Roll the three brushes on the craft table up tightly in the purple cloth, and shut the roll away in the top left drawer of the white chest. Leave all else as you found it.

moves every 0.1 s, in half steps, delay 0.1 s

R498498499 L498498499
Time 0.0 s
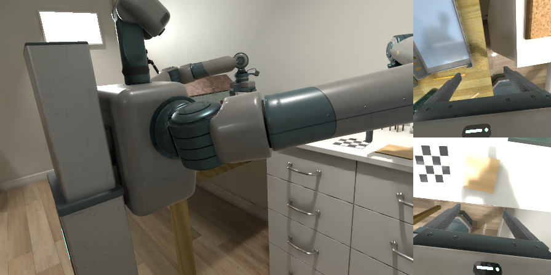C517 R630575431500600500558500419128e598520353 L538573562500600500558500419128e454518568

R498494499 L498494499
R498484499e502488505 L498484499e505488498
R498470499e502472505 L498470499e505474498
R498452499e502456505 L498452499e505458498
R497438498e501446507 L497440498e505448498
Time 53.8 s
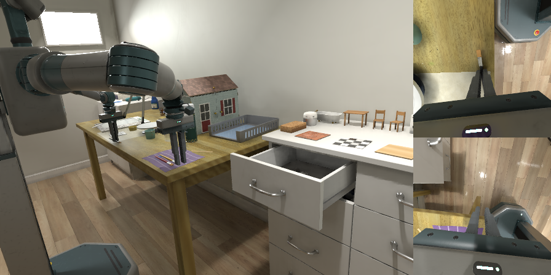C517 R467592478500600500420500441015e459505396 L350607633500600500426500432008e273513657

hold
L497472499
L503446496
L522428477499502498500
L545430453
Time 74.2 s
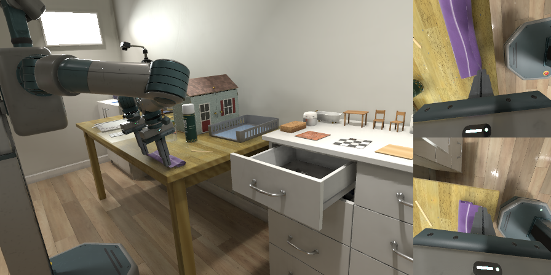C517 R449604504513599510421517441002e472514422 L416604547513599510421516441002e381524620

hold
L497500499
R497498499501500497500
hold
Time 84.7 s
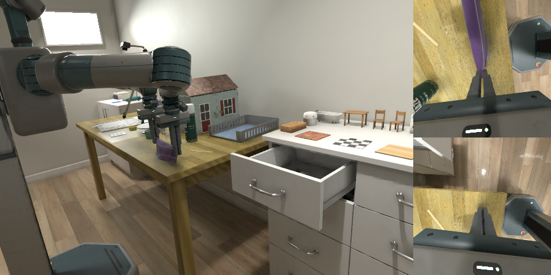C517 R460593508500600500413501450004e475506427 L430593561500600500414500450007e377515627

R469444505500562500500 L594442545500562500500
R467444511499562503500 L596444540500562500500
R466444516499562503500 L597444534501562497500
R467446522500562500500e511470528 L597446530501562497500e539466454
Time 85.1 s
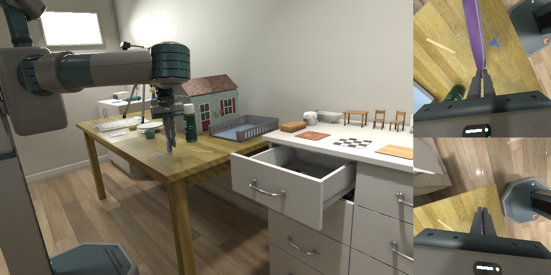C517 R456584509500600500401500483004e475503427 L445584569499600500402499483007e381508624

R468450526500558500500 L589450523501558497500
R473456526500550500500 L578454515501550497500
R480470518500534500500 L550470509501534497500
L525482505
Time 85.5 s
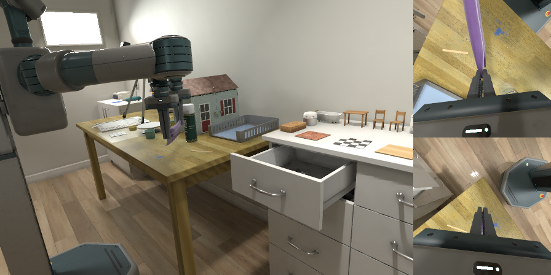C517 R451575513500600501402500519004e476498433 L462575573499600500402500519007e388503614

hold
hold
hold
hold
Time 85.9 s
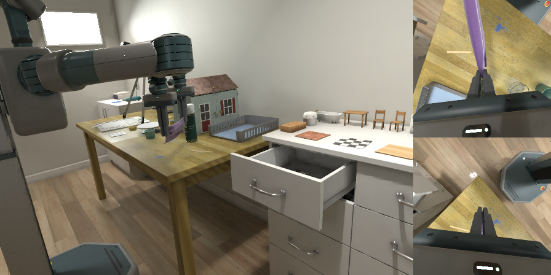C517 R450574513500600501403500524004e476497433 L464574574500600500403500524007e389502614

hold
hold
hold
hold
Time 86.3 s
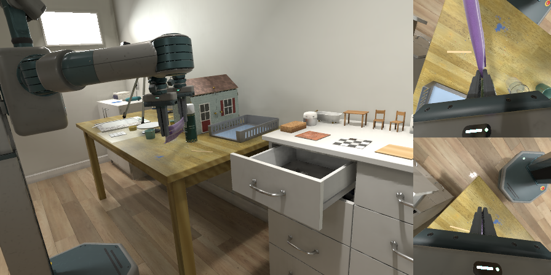C517 R450574513500600501403500524004e476497433 L464574574500600500403500523007e389502614

B500497500
B501492500
B502484500
B503476500
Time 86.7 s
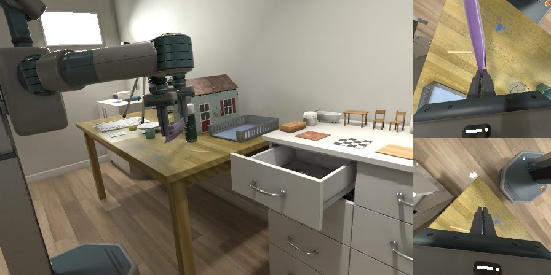C517 R451574513500600500403500524004e477497432 L465573573501600500403501523007e390502613

B503469500
B504462499
B505456499
B506450500
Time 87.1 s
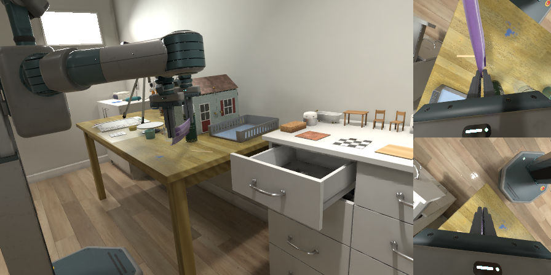C517 R461574501500600500403500524004e489497419 L476574561501600500403501524007e402502600

B506445500
B506440499
B507437499
B508434499
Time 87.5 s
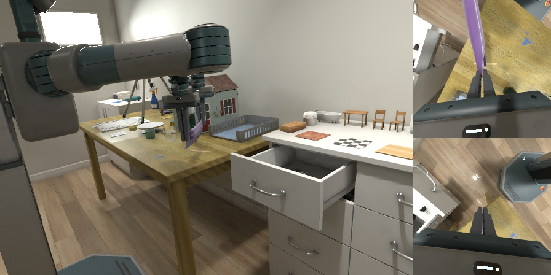C517 R476574486500600500403500524004e502497406 L490574546500600500403501524007e415502586

B508432499
B507430499
B507430500
B508431500
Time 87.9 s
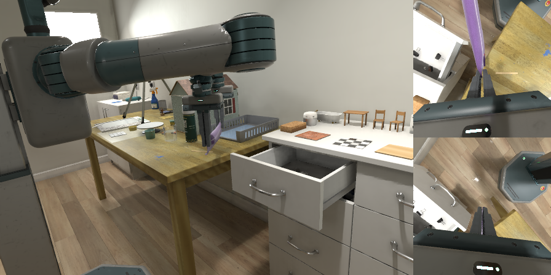C517 R496574464500600500403500524004e522497384 L511574525500600500403500524007e435502565

B508433499
B507435499
B507438499
B506442499
